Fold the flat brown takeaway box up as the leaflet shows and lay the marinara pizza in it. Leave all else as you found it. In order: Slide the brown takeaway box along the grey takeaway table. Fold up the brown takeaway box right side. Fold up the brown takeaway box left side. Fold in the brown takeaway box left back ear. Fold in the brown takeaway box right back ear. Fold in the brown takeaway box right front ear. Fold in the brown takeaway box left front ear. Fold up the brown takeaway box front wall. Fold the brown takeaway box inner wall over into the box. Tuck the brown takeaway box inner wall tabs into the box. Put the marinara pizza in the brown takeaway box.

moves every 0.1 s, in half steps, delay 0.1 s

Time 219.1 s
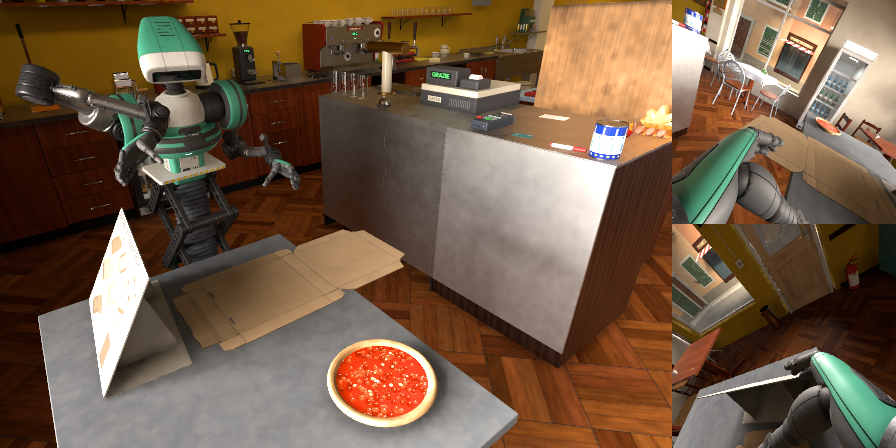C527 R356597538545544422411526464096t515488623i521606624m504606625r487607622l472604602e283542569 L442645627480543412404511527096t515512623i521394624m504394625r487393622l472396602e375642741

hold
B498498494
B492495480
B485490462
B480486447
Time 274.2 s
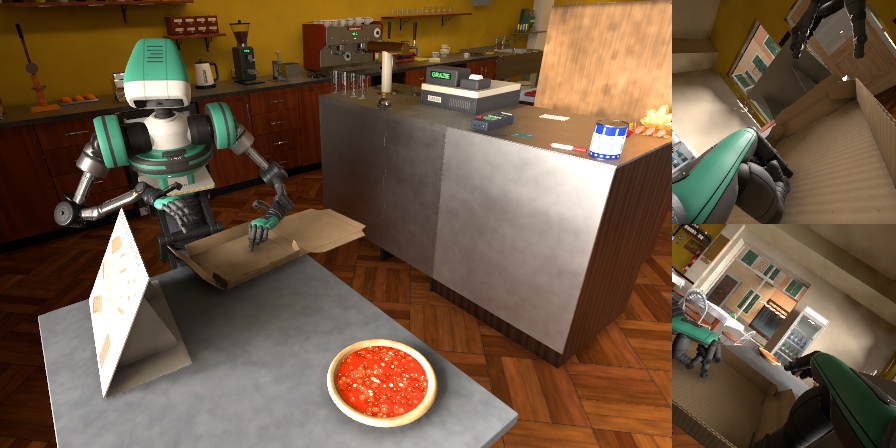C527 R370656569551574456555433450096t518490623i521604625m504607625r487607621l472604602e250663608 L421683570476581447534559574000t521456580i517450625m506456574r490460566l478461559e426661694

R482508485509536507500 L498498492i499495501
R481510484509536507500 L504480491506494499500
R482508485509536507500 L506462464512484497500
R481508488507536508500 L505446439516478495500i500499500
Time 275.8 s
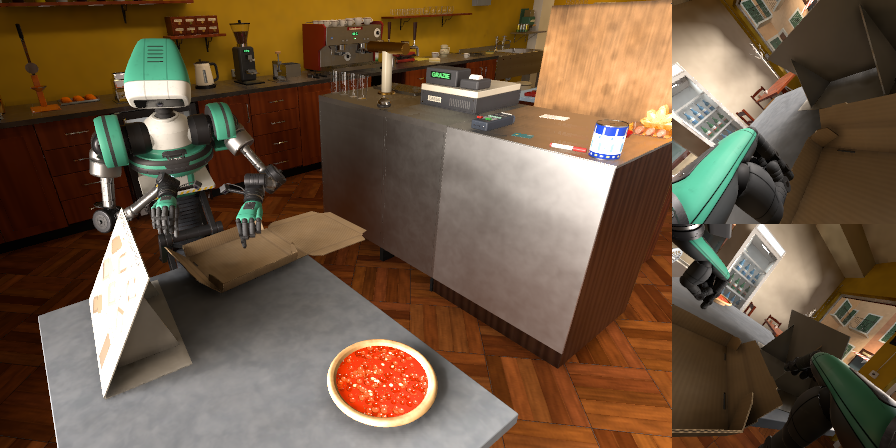C527 R359660562512584447520446419096t515488623i521604625m504607625r487607621l472604602e275675621 L424660539498594466504534594000t521456580i517453624m506456574r490460566l478461559e428652657

R498498501
hold
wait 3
Lt500500504i499494502m500500502
Lt498504523i498479505m500499515r500501507l500501503
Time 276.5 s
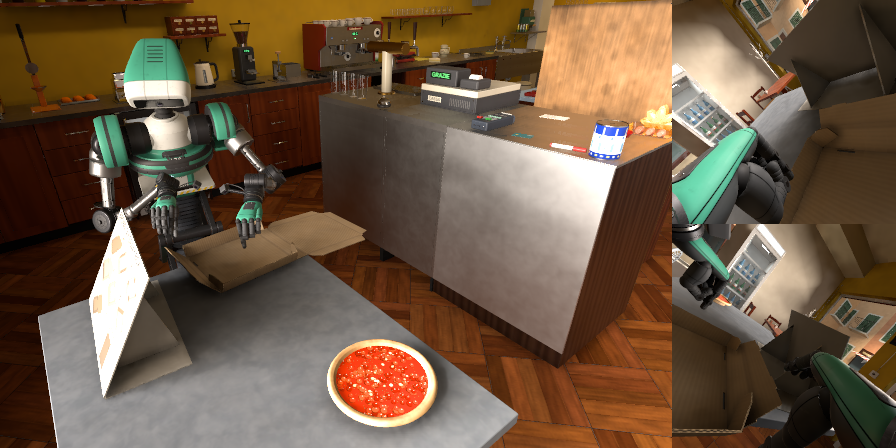C527 R359660562512584447520446418096t515488623i521604625m504607625r487607621l472604602e275675621 L424660538498594466504535594000t521456580i517453624m506456574r490460566l478461559e428652657

Lt496524541i499461504m499481538r499497528l500502520
Lt495548539i503452500m498451547r497469552l498485542
Lt496551521i502462497m498442534r496442547l494450544
Lt498533503i504479496m500455513r498442526l494438524
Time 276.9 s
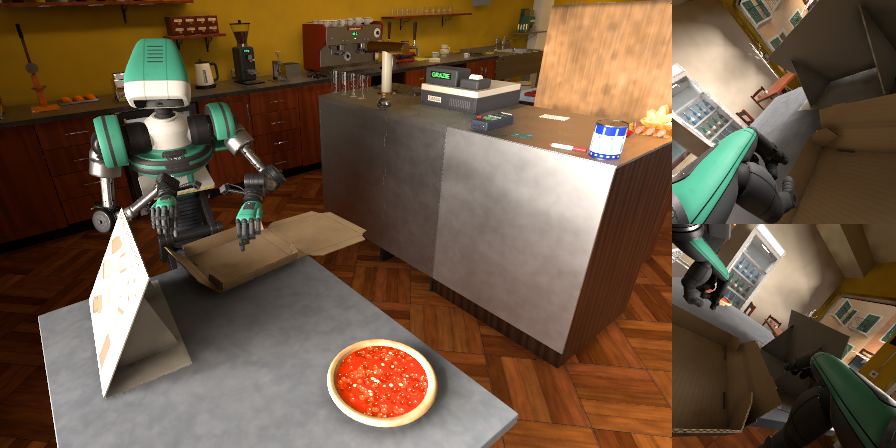C527 R359660562512584447520446418096t515488623i521604625m504607625r487607621l472604602e275675621 L424660538498594466504534594054t517488625i517410628m504427621r488448609l477458592e428652657

Lt499515497i503490498m500479501r500460504l496450501
Lm500493499r501483498l500479494
Lr501492499l501493497
Ll500496498
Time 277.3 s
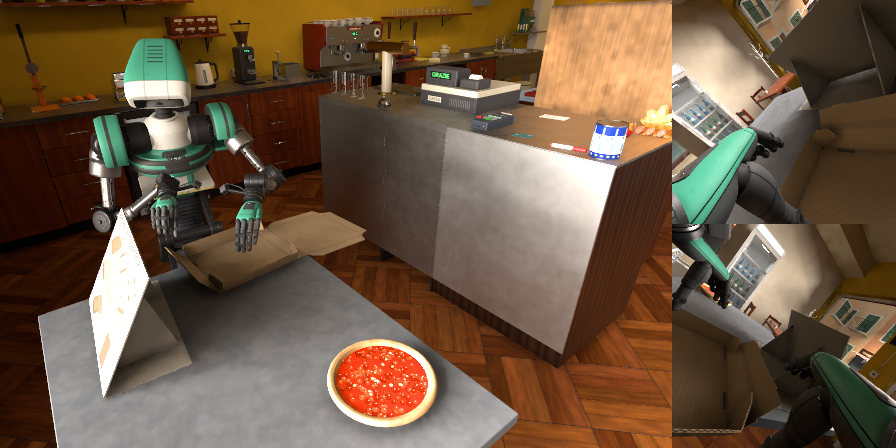C527 R359660562512584447520446418096t515488623i521604625m504607625r487607621l472604602e275675621 L424660538498594466504535594096t515511623i521396624m504395626r487396622l472399604e428652657

hold
hold
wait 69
R493504497504514500500e517502501 L506510459507492500500t500499500i500503501m500501500r500503500l500502501
R487508494506530499500 L510524419514484501500t500493502i500509503m500502501r500506500l500504502
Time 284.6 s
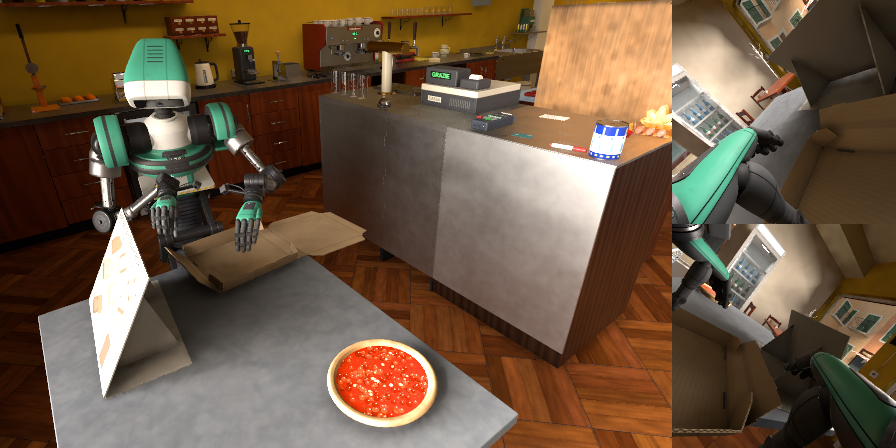C527 R359660562512584447520446418096t515488623i521604625m504607625r487607621l472604602e275675621 L424661538499594466504534594096t515512623i521394624m504394625r488393622l472396602e428652657

R483510491509538499500 L509534413516484500500t500498500i500505501m500503500r500502500l500501501
R483512491512538500500 L507542433511486498500t500495501i500505501m500505500r500504500l500501501
R484510493510536501500 L504552467t500495500i500503499r500504500
R485510495509536499500 L501560495497496499500t500493501i500504500m500505500r500504500l500503502
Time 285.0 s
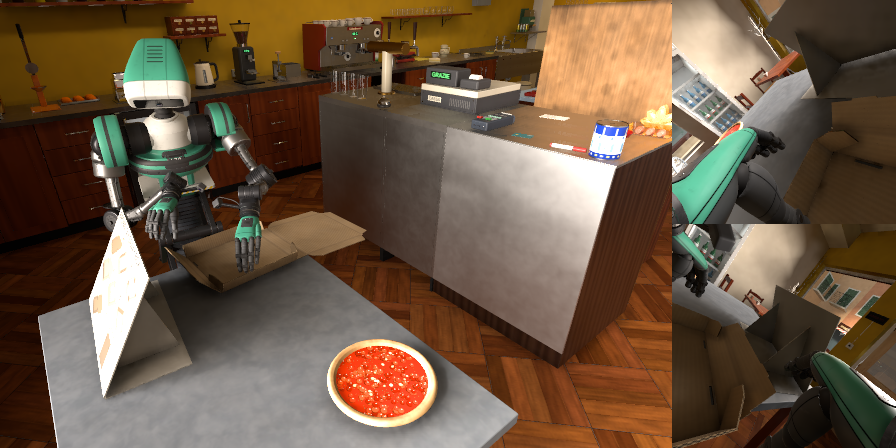C527 R355662560499588452497452412096t515488623i521604625m504607625r487607621l472604602e284676624 L426668522501597475494525597092t515507624i521402626m504398625r488398622l472398604e422645641

R487518494513530499500 L501560509495500499500t500495500i500503500m500505500r500504500l500504502
R492528491520524498500 L501548509495500499500t500496500i500504500m500505500r499504500l500504502
R498544489526512496500e522498506 L499536505496502500500i500503500m500505500
R504554491529504494500e513500506 L499530505497504499500t500495500m500502500r500506500l501504502
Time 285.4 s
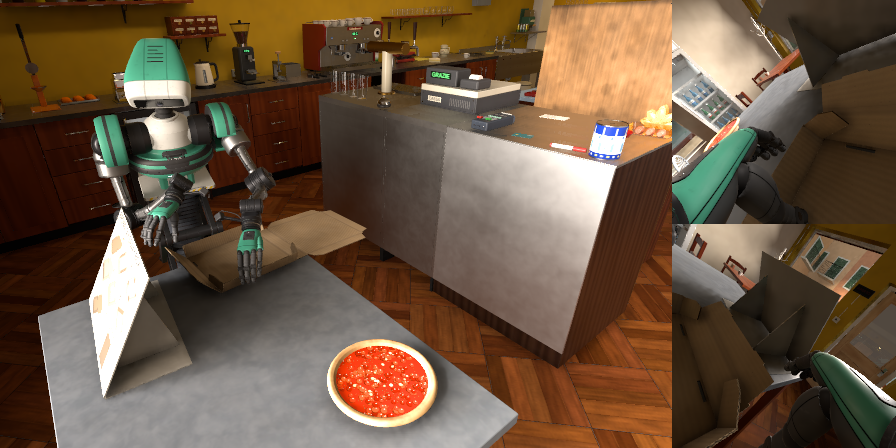C527 R353667559492593463478462410096t515488623i521604625m504607625r487607621l472604602e293676626 L426678523502596472494528596080t515501624i521407626m504404625r488404622l472402606e419649643

R515540493519502496500e512498497 L500532507497506499500t501483501i500507501m500504500r500505500l501506502
R527516498506504499500e518496487 L500532507496508500500t501478500i500511500m500506500r500507500l500507503
R532502499498506501500e522494478 L499532505491508501500t502470498i500516500m500509500l500505502
R532502499497508502500e523494477 L500532504490510499500t502472497i500512499m500508499r500505500l500504501
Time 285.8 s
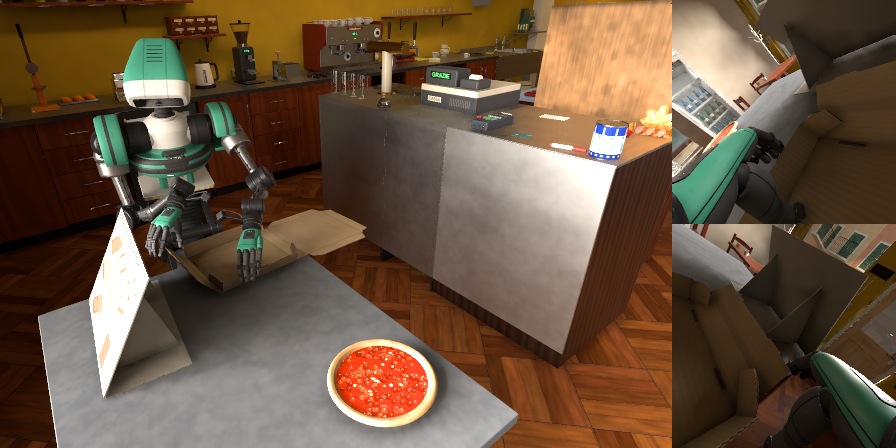C527 R356673559493596473475472407096t515488623i521605625m504607625r487607621l472604602e296675625 L425679525501596471498530596065t515492625i521415626m504410625r487411622l472409609e420650645

R531502498497508502500i501501500e524492478 L498530504490510499500t502474496i500511499m500506499
R531500498498506501500e524490478 L497518507489510502500t501494499i500506500m500502500l499500500
R527500495e518490475 L496510509489510502500t500506502i500501500m500501501r500502500l500501500
R524498490i502498501e512492474 L497508511489512502500t499516503i500499500m500503500r500504500l500504500
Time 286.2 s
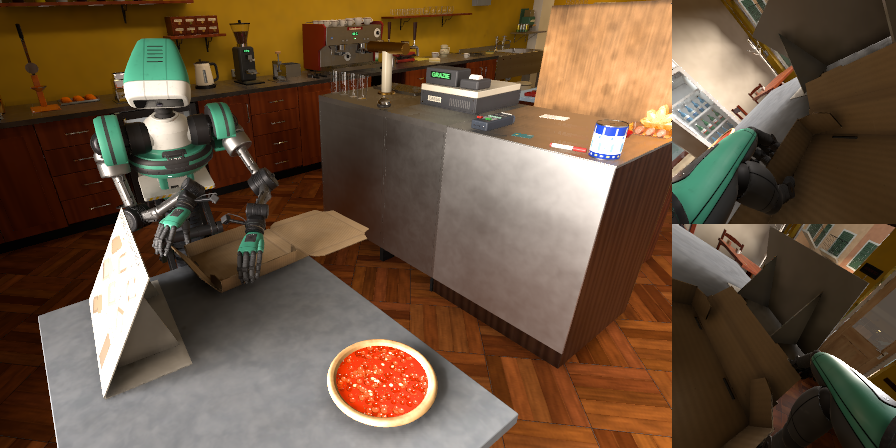C527 R362674559491595471470470409096t515488623i520607624m504607625r487607621l472604602e300673621 L425682526498593464505536593028t516463620i521424625m504417625r487414622l472411609e422652649

R521500485498498501500e510492473 L495508510491512501500t499521504i500498500m500505500r500506500l500507500
R522500482e508490474 L497510511491512501500i501502500m500507500r500508500
R523502479498496501500t503501501e508490474 L498512513492512502500t499521504l500504500
R521502480t504501501e506490475 L498514513492512502500t500523504i501504500l500504500
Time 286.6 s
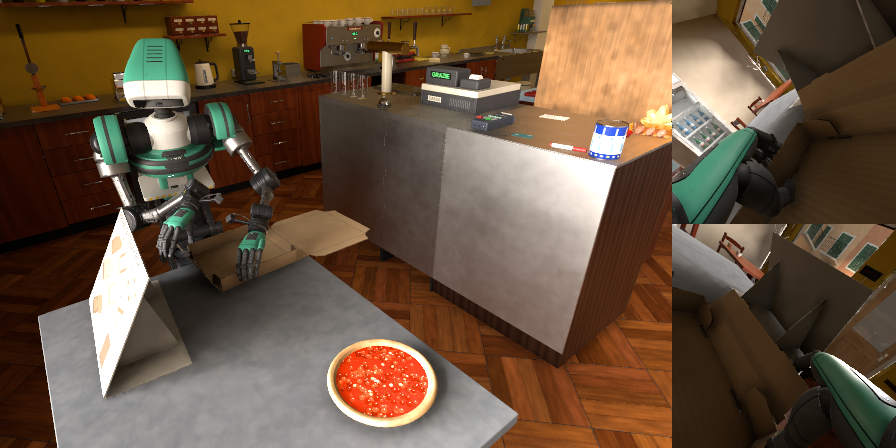C527 R366673556491595470471469410096t512487622i521606624m504607625r487607621l472604602e303671615 L424681527495590458512543590030t515468621i521422625m504422625r487422622l472419609e423653652

R515502486t505502501 Lt500526503i501504500
Rt509504502 L497516507498504501500t500528503
Rt512506503 Lt500530502
Rt514506503 Lt501532502i501505499
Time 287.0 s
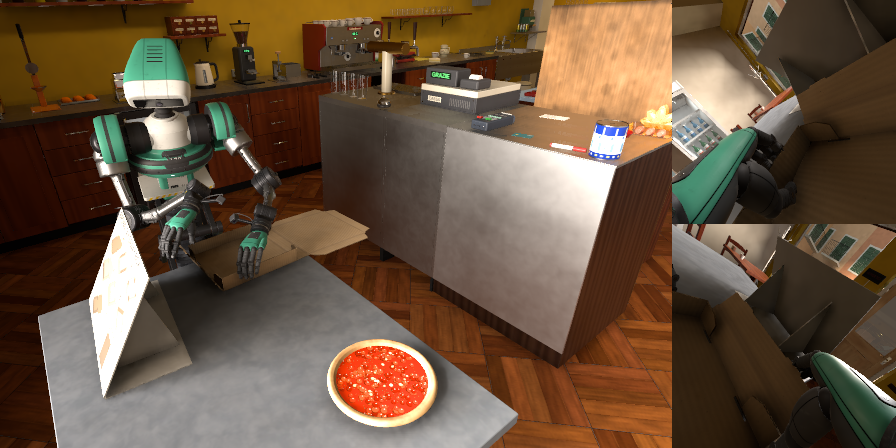C527 R368673554491595470473469409096t507484621i521606624m504607625r487607621l472604602e304670612 L425680528493588454514547587032t515470622i520423626m504424625r487424622l472422609e424653654

R505502497497500499500t515507503 Lt501534501
R511502498496488500500t517508503 L497526507t501534501
R519500500493476500500t517508503 L497532507t501535500i502504500
R523498500491468501500t518509503 Lt500525501i501502500r500502500l500501500
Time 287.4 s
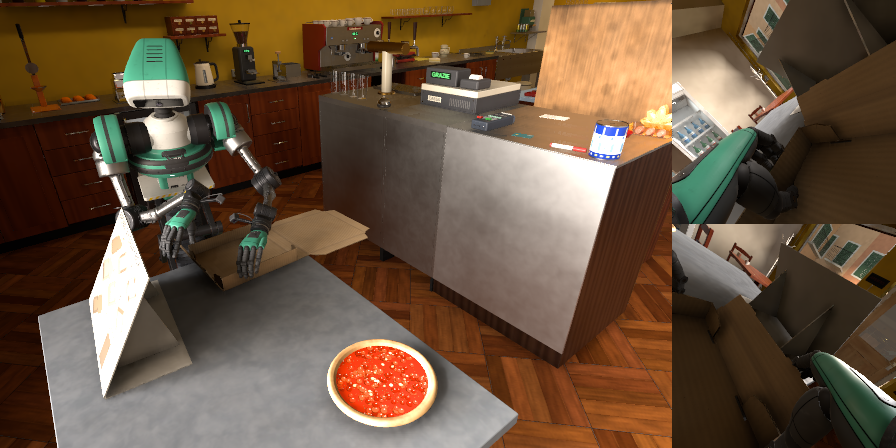C527 R368673554493594468479467408096t510485621i521606624m504607625r487607621l472604602e302670612 L425679528493588453514547587035t515475623i520424625m504424625r487424622l472422609e424653654

R525498499490466499500t518509503i501498501 L497534507t500509502i501503500m500501500r500505500l500505500
R525500499490466499500 Lt501501500i500505499m500502499
R525500499490468499500t517509502 Lt501499500i500507499m500503499
R522500498490468499500t516509502e463498480 Lt501503501i500508499m500501500
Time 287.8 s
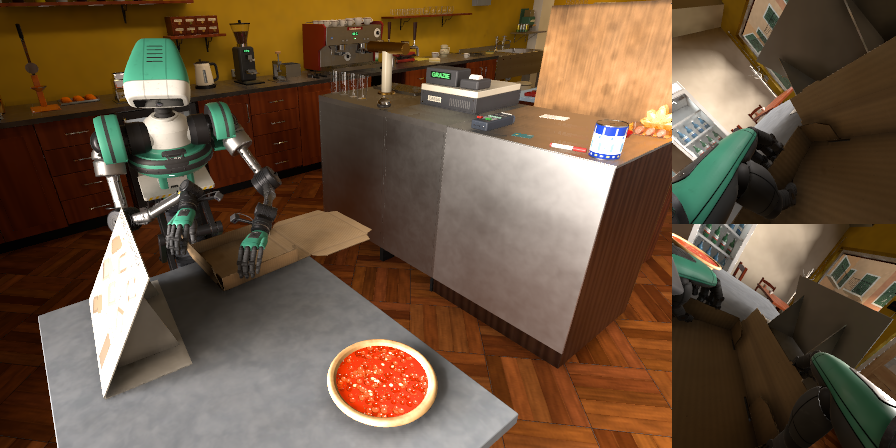C527 R372672555502592461503461408096t514484622i521605624m504607625r487607621l472604602e295672611 L425680528493588454514547587032t514470622i520420625m504425625r487428622l472426609e424653654

R522498498490466499500e458492469 Lt501507502i501508500
R521498497492466498500t515508502i501500500e458490469 Lt501510503i501507500m500499501
R521500497496466498500i500501500 Lt501512503i501506500m500499500
R521502497499466498500t513507501 Lm500499500
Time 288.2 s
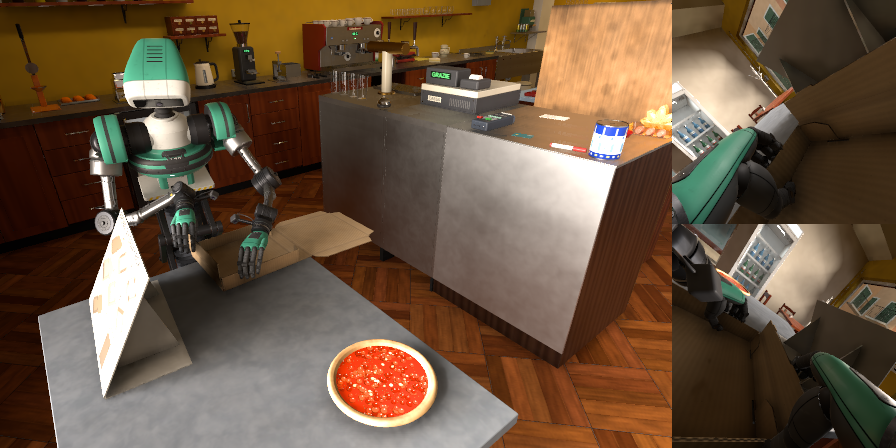C527 R376671556512590459526457413096t518483621i522605625m504607625r487607621l472604602e286671606 L425680528493588453514547587031t514469622i519419625m504426625r487429622l472427609e424654654

R521502497500466500500 Lt502513503m500499500
R521504497504468500500t508509502 Lt502514503i502506500
R521506497508468502500
R523508496514472508500t504509502i502502499 Lm500499500
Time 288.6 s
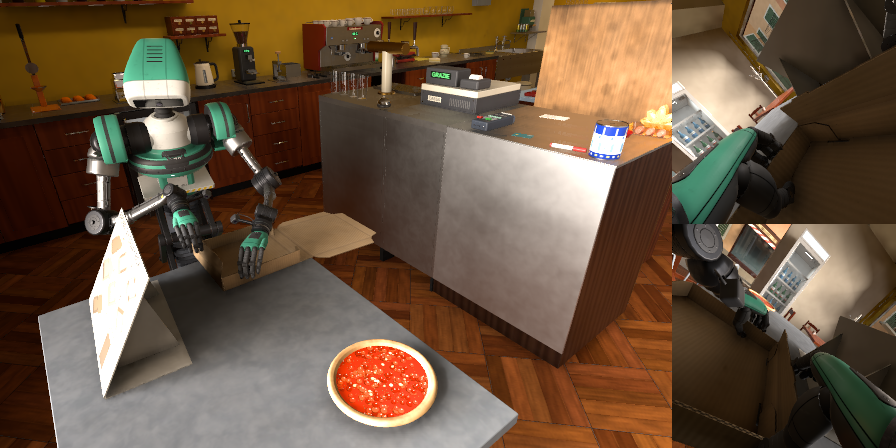C527 R379672557520592467549461422096t525482620i518604624m504607625r487607621l472604602e278668601 L425680528493588453514547587032t513469622i519419625m504425625r487429622l472427609e424654654

R523512496519474512500t501510503 Lt502515503i502505500
R523516496524478516500t498510503i504502500
R520520495525482518500t496510503i506502500e527482467 L490526503504504500500
R515518493518488515500t495510503i506502500
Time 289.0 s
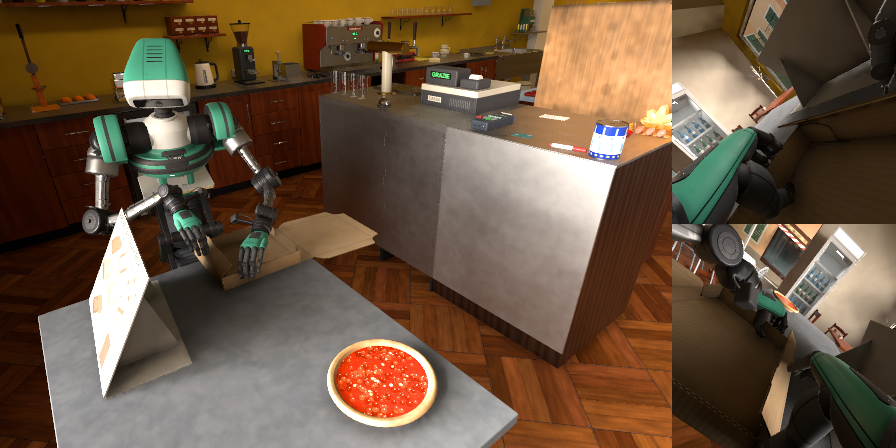C527 R382673557517597480561474425096t525481620i516605624m503607625r487607621l472604602e280666597 L425680528493588453514547587033t512469622i519418625m504424625r487429622l472427609e424654654

Rt495510503i507501500
Rt494510504i507499501
Ri507498501m503499502
Rt494510503i507498501m503498502
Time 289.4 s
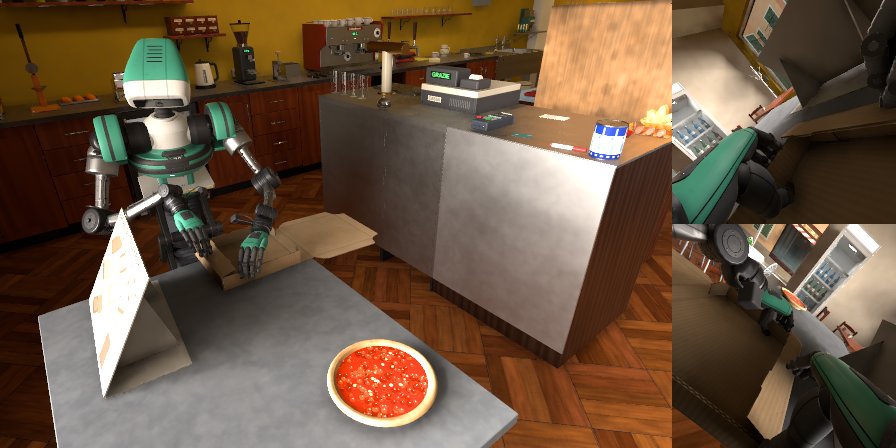C527 R382673557515597483563478426096t524481620i520608623m502607624r487607621l472604602e282665595 L425680528493588453514547587033t512469622i519418625m504424625r487429622l472427609e424654654

Rt497510503i506497502m504498502
Ri505496502
Rt497510503i504495502m504498502
R509516495i503494502m504498502
Rt495510502i502494502m504498502
Rt493510502i501494502
Rt493511502i501493502m505498501
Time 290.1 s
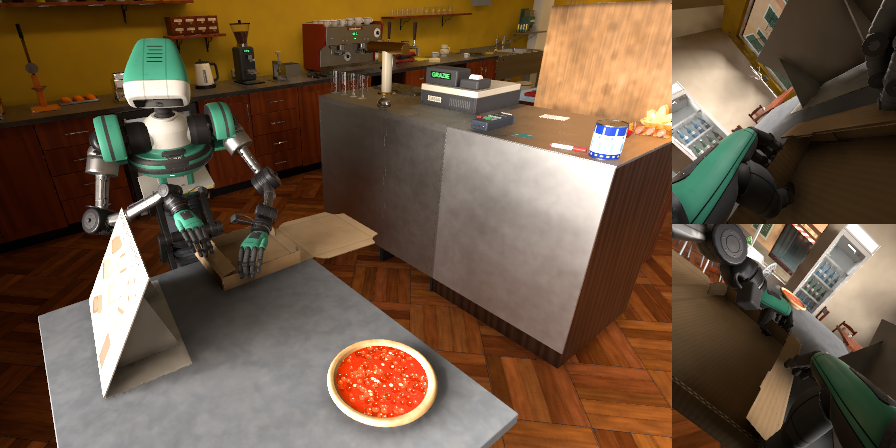C527 R382673557515597483563478426096t524482621i524608623m503607625r487607621l472604602e282665595 L425680528493588453514547587033t512469622i519418625m504424625r487429622l472427609e424654654

Rt492511503i500493503
Rt491511503
Rt490512503i500492503m506497502
Rt489513503i500492503
Rt489514503
Rt488513502i500492502m506496501
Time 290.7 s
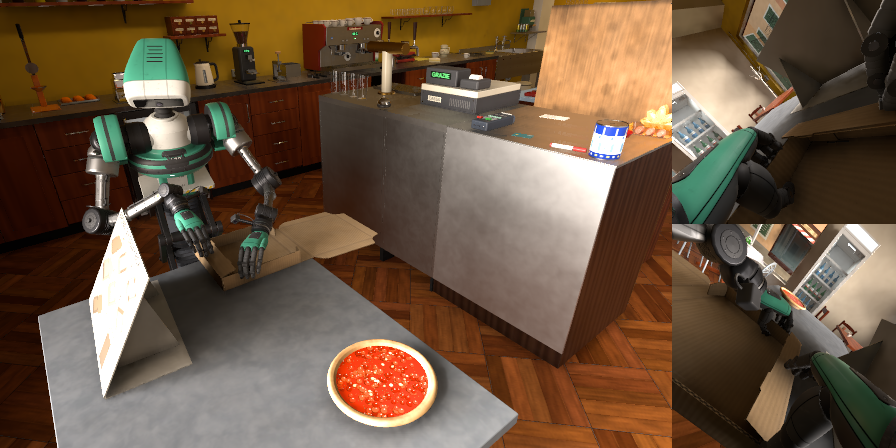C527 R382673557515597483563478425096t521482621i522607624m503608625r487607621l472604602e282665595 L425680528493588453514547587033t512469622i519418625m504424625r487429622l472427609e424654654

Rt488513502m506495501
Rt487513502i499491503
Rt487514502m506494501
Rt486514502m506493501
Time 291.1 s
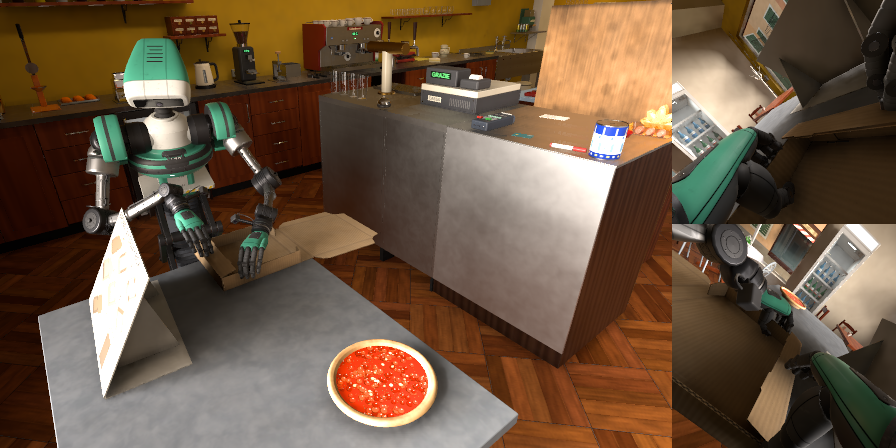C527 R382673558515598484563478425096t520482621i521607624m504609625r487607621l472604602e282665595 L425680528493588453514547587033t512469622i519418625m504424625r487429622l472427609e424654654

Rt486514503i500491503m505492502
Rt485515502
Rm504491502
Rt487516502m503491502
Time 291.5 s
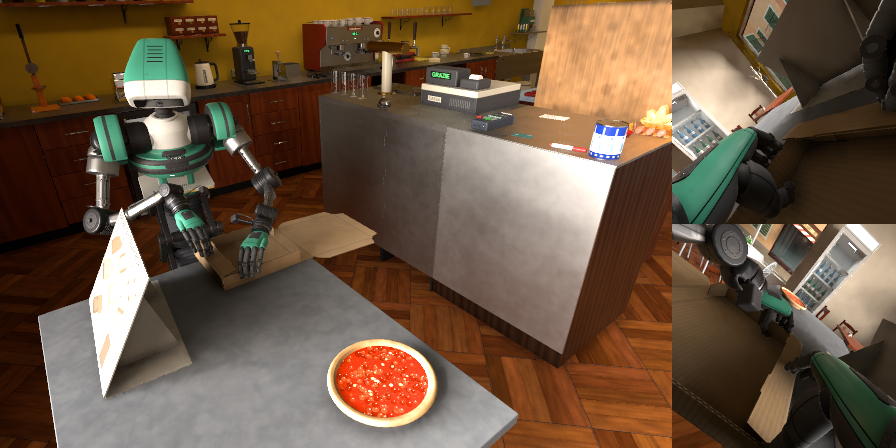C527 R383673558514598484563478425096t515482620i520605624m505609625r487607621l472604602e282665595 L425680528493588453514547587033t513469622i519418625m504424625r487429622l472427609e424654654

Rt488515502
Ri502492502m503489502
R503516493i502493502 L492526502i501506500
R499516498m502488502 L496520498r500498500l500498500
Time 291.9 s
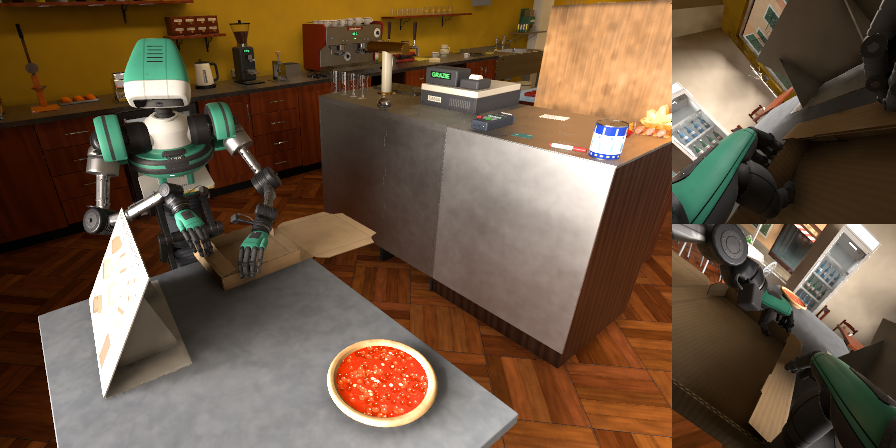C527 R383673558514598484563478425096t514482621i520605624m505609625r487607621l472604602e282665595 L425680528493588453514547587033t513469622i519418625m504424625r487429622l472427609e424654654

R495516503 L500514496t502516503i501504500m500498500r500494500l500494500
R492516507m501487502 L505510492m500497500r500492500l501492500
R492516507t491511501i502493502m501486502 L508500490t501516502i502502500
R496518505 L512476493t500518502
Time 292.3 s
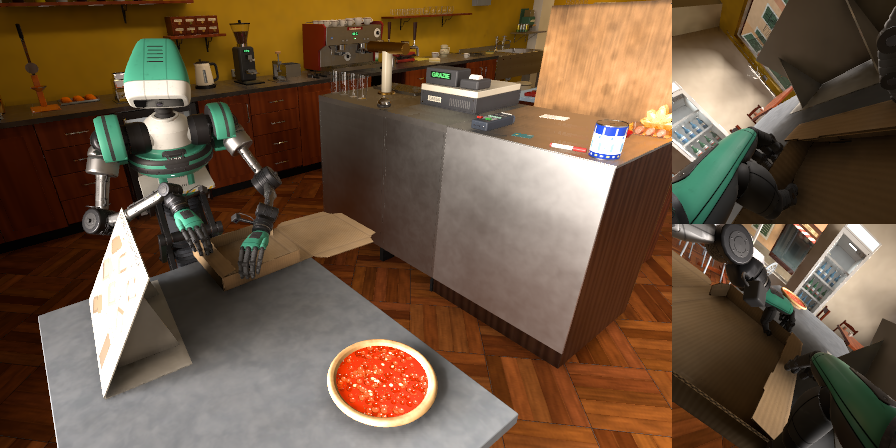C527 R382673559515598484563478426096t510488622i521605624m506609625r487607621l472604602e281665595 L426680527492589454515546587036t516473623i520421625m504422625r487422622l472420609e424653653

R497518502t495506501m500486502 L516452495t499518501i501500500l500499500
Rt496505500m499485502 L517434497t499509500
Rt497505501 L510436497502504499500t500499500
Rt499505501i500492502m499485502 L495454499505512492500t500495500
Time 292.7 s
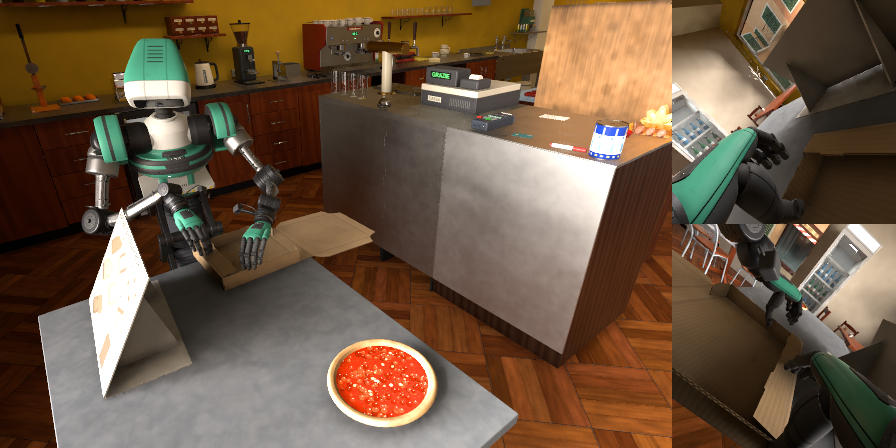C527 R381673559515598484564478426096t508489622i522605624m506609625r487607621l472604602e281665595 L429668527492589455516545588054t515490624i521421625m504421625r487420622l473419609e428648651

Rt501505501i500491502m499484502 L478476499506520487500t500494500m500501500r500501500l500501500
Rt502505501i500490502 L468492501510526485500t500496500i500502500
Rt503504501i500490502m499484502 L463500501512530481500t500499500i500501500l500499500
Rt503504501i500489503 L461502500512532481500t500498500i500501500l500501500
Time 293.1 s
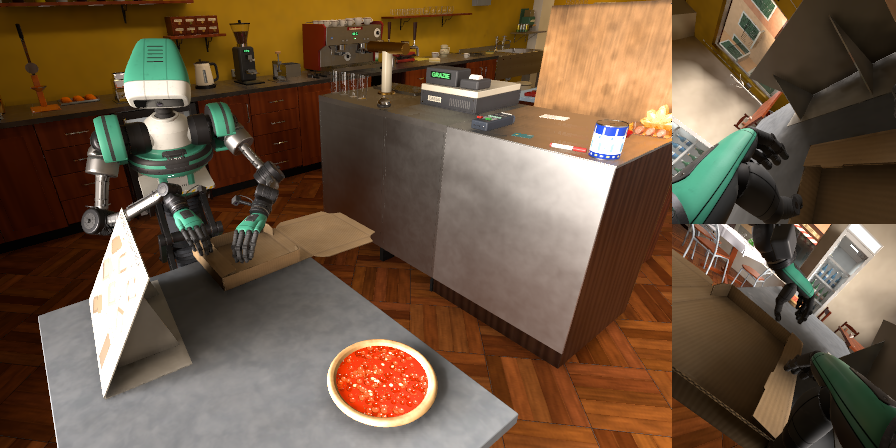C527 R381673559515598484564478427096t509489622i521603624m505608625r487607621l472604602e281665595 L424665527494592461533539586048t515485624i521422625m504422625r487421622l473419609e428645648

Rt503503501i500489503m499484502 L459502501512532481500t499500500r500501500l500499500
Rt504503501i500489503 L459500501512532481500t500497500i500501500l500502500
Rt505503501 L462502502512532481500t499500500l500499500
Rt505504501 L459502501511532484500t500497500m500501500l500502500
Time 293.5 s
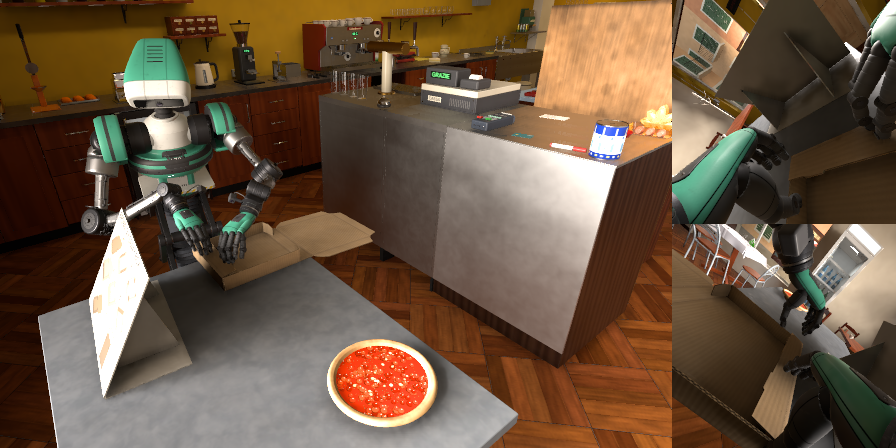C527 R381673559515598484565478427096t511488622i521602625m504606625r487607621l472604602e280665595 L416665528500595470557525578046t515484624i521423625m504422625r487422622l472420609e427640642

Rt505504501m499486502 L461502500510530482500t500499500r500501500l500499500
Rt505504501 L459502501512530481500t500498500i500501500l500502500
Rt505503501 L462502502512532481500t501500500l500499500
Rt505503501 L462504502512532481500t500498500r500501500l500502500
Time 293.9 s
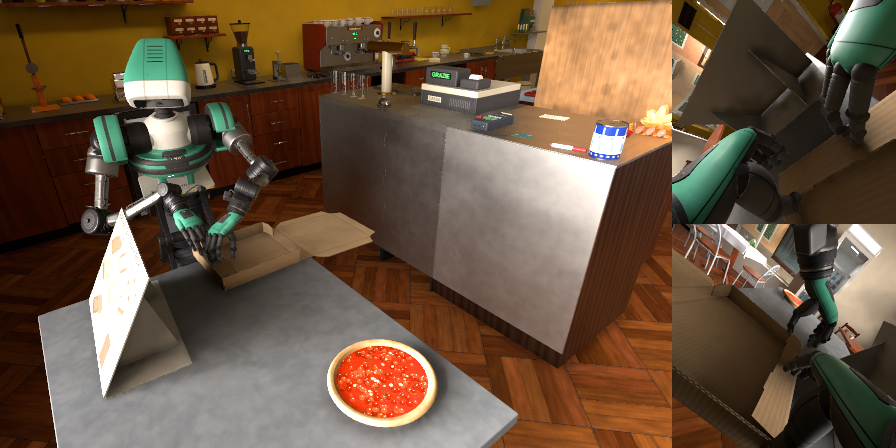C527 R381673559515598484565478427096t514489622i521602625m504605625r487607621l472604602e280665595 L407665529507597477575510565044t515482624i521424625m504423625r487423622l472420609e424636636

Rm499487502 L463508501510526485500t499500500m500501500
L477520500507516491500t499500500
L490528499504508495500t500501500m500501500
Ri499490502 L497520499
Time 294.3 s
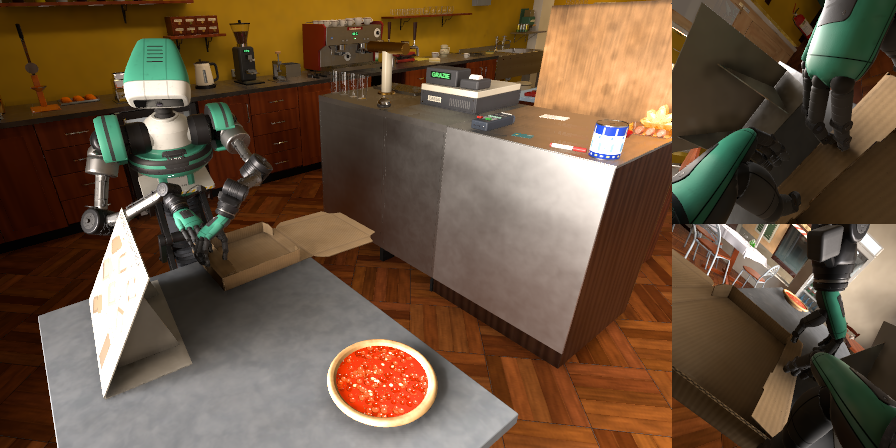C527 R381673559515598484565478427096t517488622i521601626m504605626r487607621l472604602e280665595 L401668529512597481585499552043t515482624i521424625m504424625r488423622l472421609e420632630

Rt501504501m500488502
L502504499500500500500
Rm500489502 Lt501500500
Rt500503501
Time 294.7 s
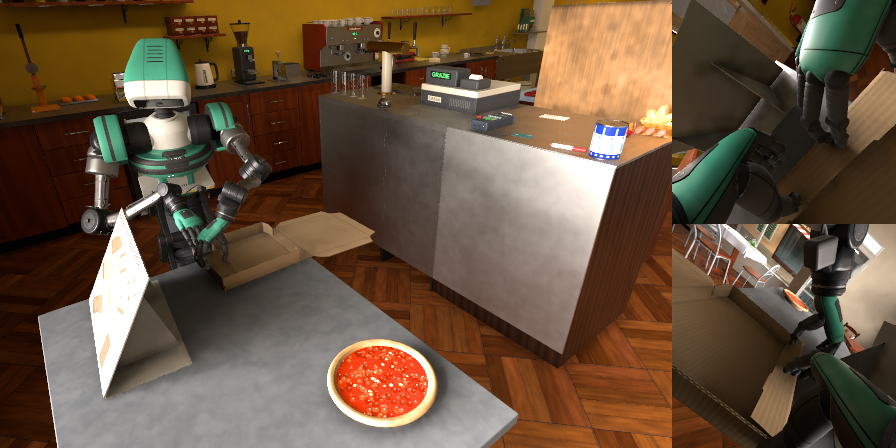C527 R381673559515598484565478427096t517489622i521599626m504605626r487607621l472604602e280665595 L401669529513597481586498551043t514482624i521424625m504424625r488423622l472421609e419632630

hold
Rm500489501
hold
Rt500504500 L501504497t501500500
Rt499504501m500490501
Rt499504501i500493501
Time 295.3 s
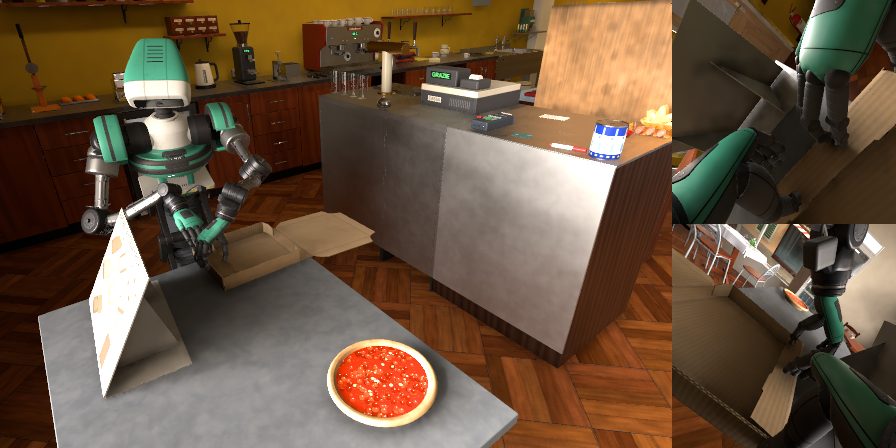C527 R381673559515598484565478427096t516489622i520599626m504605625r487607621l472604602e281665595 L401670529513597481586498551043t515482624i521424625m504424625r488423622l472421609e419632630

hold
Ri500492501m501490501
hold
Rm501490502
Rm501491502
Rt499504501i500493502
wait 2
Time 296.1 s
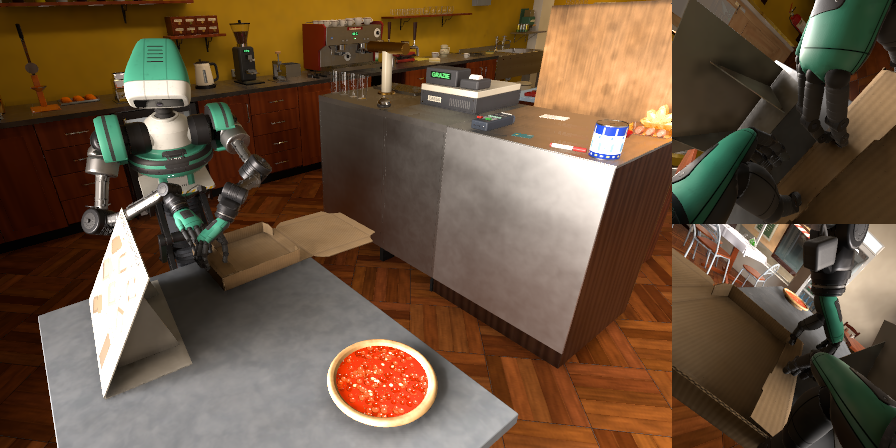C527 R381673559514598484565478427096t516489623i521599626m504606625r487607621l472604602e281665595 L401670529513597481586498551043t515482624i521424625m504424625r488423622l472421609e419632630

hold
Rt498503500
Ri500494501
Rt498503501m501491501
Rt498503501
hold
Rm501492501
hold
Lt501499500
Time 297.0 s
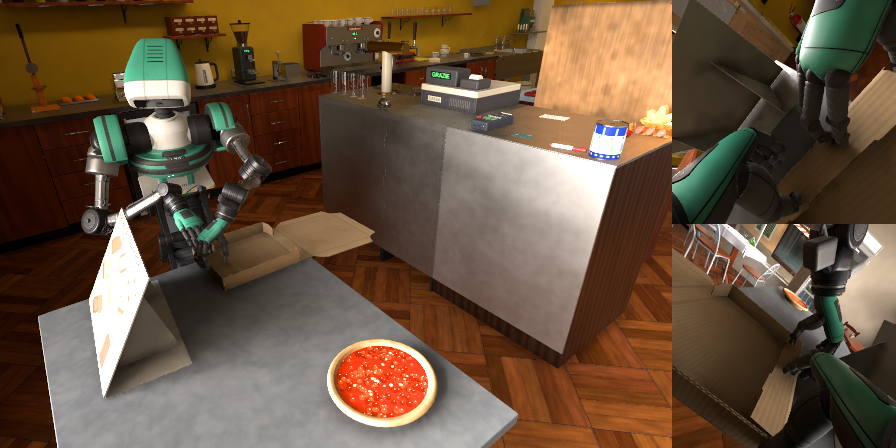C527 R381673559514598484564479427096t515489623i521599626m504606625r487607621l472604602e281665595 L401670529513597481586498551043t515482624i521424625m504424625r488423622l472421609e419632630

hold
hold
Rt499503500
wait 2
Lt500499501
Rm500492502
R498516501i500493502
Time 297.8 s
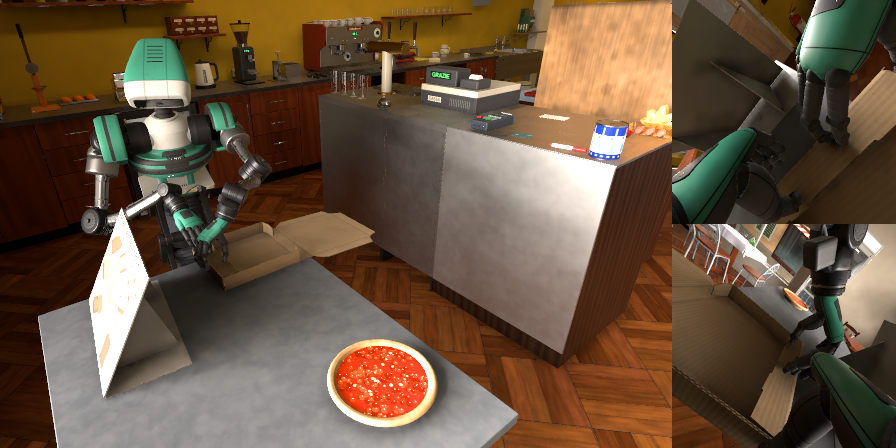C527 R381673559515598484564478427096t515490622i521599626m504606625r487607621l472604602e281665595 L401670529513597481586498551043t515482624i521424625m504424625r488423622l472421609e419632630

hold
Ri500493501
Ri500494501 Lt501499499
Ri500496500
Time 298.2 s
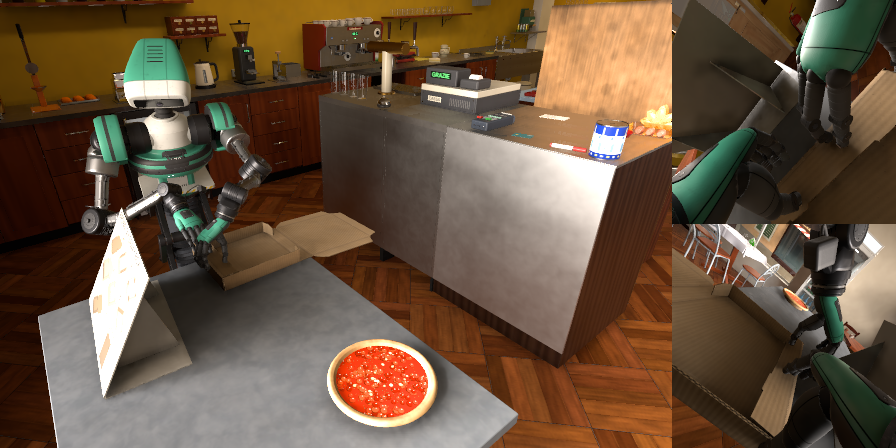C527 R381673560515598484565478427096t515490622i521598626m504606626r487607621l472604602e281665595 L401670529513597481586498551043t515482625i521424625m504424625r488423622l472421609e419632630

hold
Ri500495501
Ri500495501
Rm501493501
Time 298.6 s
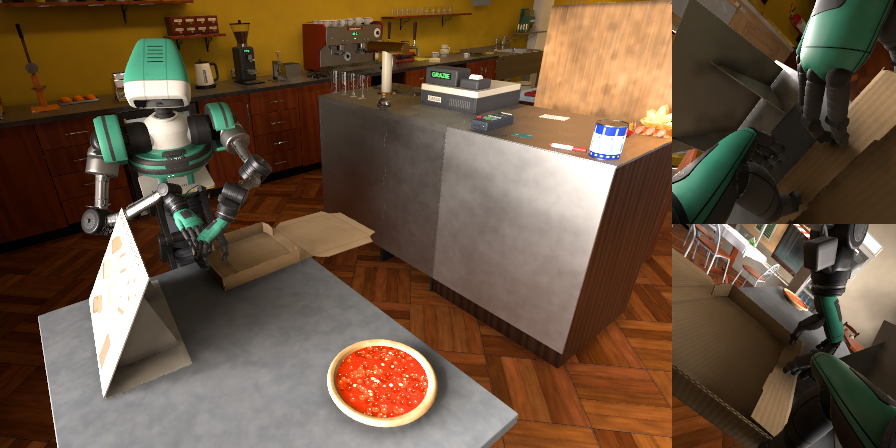C527 R381673559514598484564478427096t515489622i521599626m504606625r487607621l472604602e281665595 L401670529513597481586498551043t515482624i521424625m504424625r488423622l472421609e419632630

Ri500494501
Rt500503501
Lt500500499
Ri500493502 Lt500500499
Lt499500500
Lt500500501
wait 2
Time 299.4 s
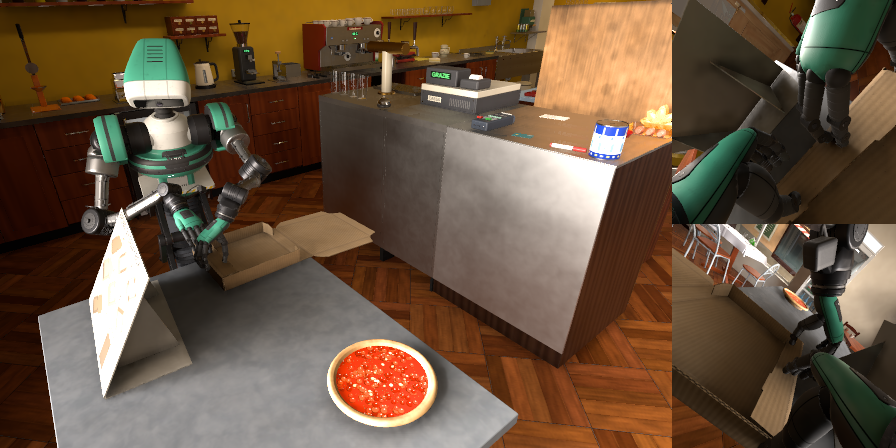C527 R381673559514598484565478427096t515489623i521599626m504606625r487607621l472604602e281665595 L401670529513597481586498551043t515482624i521424625m504424625r488423622l472421609e419632630

Lt500501500
hold
Ri500494501
hold
Ri500495501
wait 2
L503512501495500508500t500499500i500501500m500501500r500502500
L507522503490500518500t500496500i500502500r500505500l500505500
Ri499495501 L509532504487502522500t501486498i500507499m500503499
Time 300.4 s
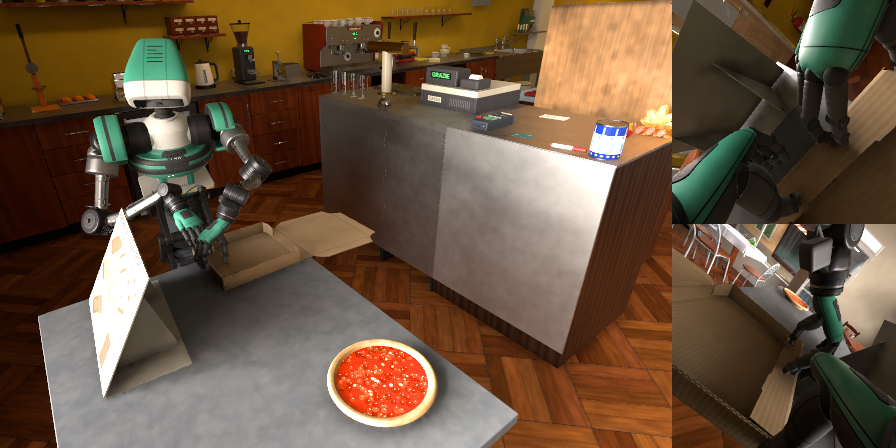C527 R381673560514598484565479427096t515490623i521598626m504607625r487607621l472604602e281665595 L401670529510597479586503551043t514482624i521425625m504424625r488424622l472422609e419633631

L508536502487504524500t502480496i500510498m500505499r500504500l500505500
Rt499502500i500508498 L505538501487504524500t503473492i499514497m500508498r500503500l500503500
Ri501511497 L503536501487506522500t503476493m500507499r500503500l500503500
Ri501510497 L503526501t503482494i499512497m500506499r500504500l500504500
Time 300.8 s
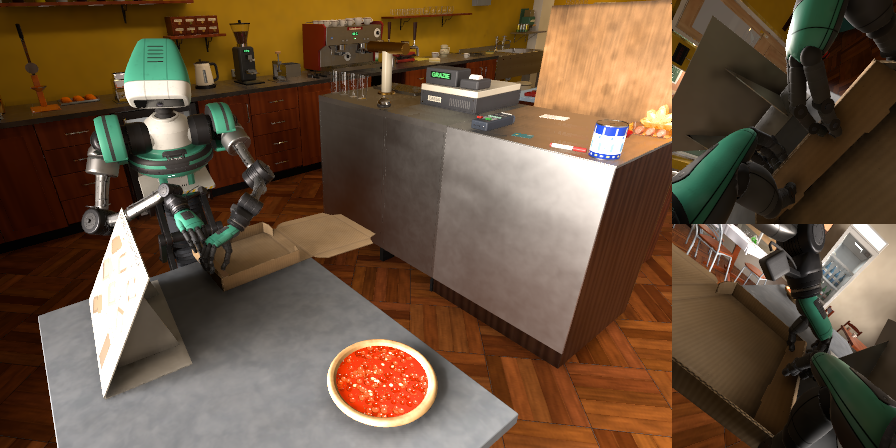C527 R381675560513598485565480427095t515491623i520598626m505604626r487607621l472604602e281665595 L402676530494595469585521548022t514467622i521430624m504430624r488430622l472428609e420639635

Rm499498501 Lt502491498i500512498m500506499r500505500l500505500
Rm499500500 Lt501498500i500509499r500505499
Ri500501500m498501500r500498501 Lt501502501i500506499m500502500r500503499
Rt500501500m498502499 Lt501504502i500504500m500500501
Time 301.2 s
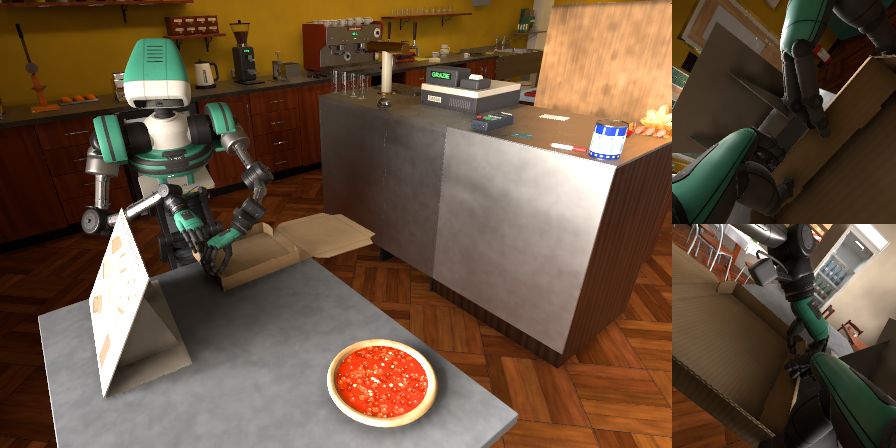C527 R381675560513598486565481427096t515491623i521605624m505601626r487608621l472604602e281665595 L402677529490594467585525546017t514464621i520432625m504432624r487433622l472433609e419641636

Rm498503499r501497501 Lt501506502i501502500
Rm498504499r501497501 Lt500507502i501502500r500501500
Rm498504499 Lt500506502i500501500r500500499
Rm497504500r501497501 Lt500505501m501500500r500499500
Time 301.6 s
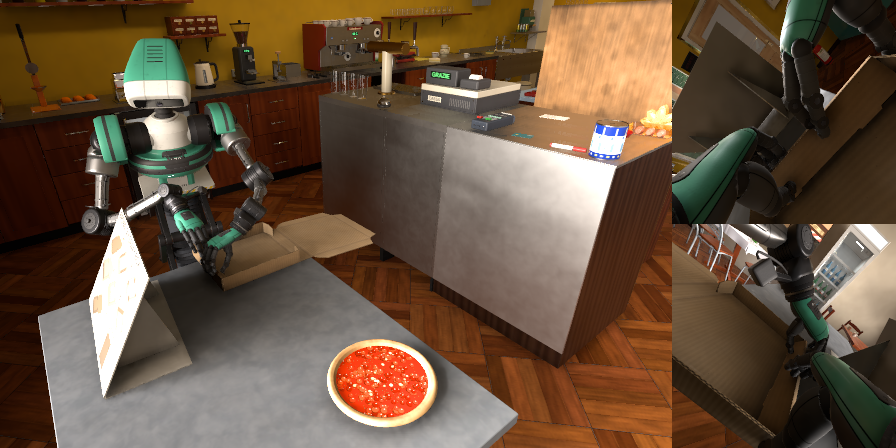C527 R381675560513598486565481427096t515491622i521606624m505604625r487608621l472604602e281665595 L402677529490594467585525546023t514469623i521431625m504431625r487432622l472433609e419641636

Rr501496501
Rt500501501m498503500 Li500501500r500499500
Rm498502500 Lt501502501
Lm499500500
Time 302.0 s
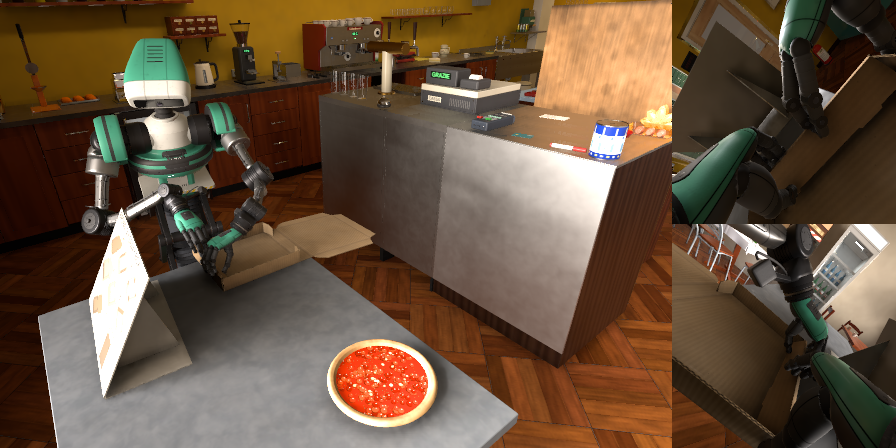C527 R381675560513598486565481427096t515490623i521606624m504607625r487608621l472604602e281665595 L402678530490594467585525546028t514473624i521430626m505430625r487430622l472433609e419641636

Lr500501500
Rr501496501 Lt501501500
hold
Rr502495501 Li500501500
